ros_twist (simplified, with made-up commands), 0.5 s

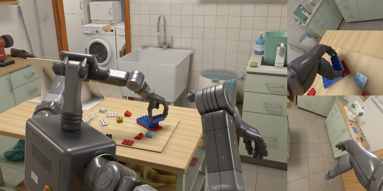R 330 -407 232, 0 0 -100, 98 -20 0, 96, tips 15 -12 123, 21 106 124, 4 106 125, -13 107 122, -28 104 102. L 580 172 74, 0 0 -100, -99 15 0, 57, tips 15 -13 125, 24 -84 126, 6 -85 125, -10 -42 56, -22 -42 51. Base. Camera -296 -776 687, 60 71 -36, 76 -65 -3

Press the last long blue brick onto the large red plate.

right_twist: {linear: {x: 0.000, y: 0.000, z: 0.000}, angular: {x: 0.00, y: 0.00, z: 0.00}}
right_gripper: {position: 0.096}
right_thumb: {thumb_x: 0.000, thumb_y: 0.000, thumb_z: 0.000}
right_index: {index_x: 0.000, index_y: 0.000, index_z: 0.000}
right_middle: {middle_x: 0.000, middle_y: 0.000, middle_z: 0.000}
right_ring: {ring_x: 0.000, ring_y: 0.000, ring_z: 0.000}
right_little: {little_x: 0.000, little_y: 0.000, little_z: 0.000}
left_twist: {linear: {x: -0.014, y: -0.003, z: -0.027}, angular: {x: 0.00, y: -0.01, z: 0.17}}
left_gripper: {position: 0.042}
left_thumb: {thumb_x: 0.000, thumb_y: 0.000, thumb_z: 0.000}
left_index: {index_x: 0.000, index_y: 0.000, index_z: 0.000}
left_middle: {middle_x: 0.000, middle_y: 0.000, middle_z: 0.000}
left_ring: {ring_x: 0.000, ring_y: 0.000, ring_z: 0.000}
left_little: {little_x: 0.000, little_y: 0.000, little_z: 0.000}
cmd_vel: {linear: {x: 0.000, y: 0.000}, angular: {z: 0.000}}
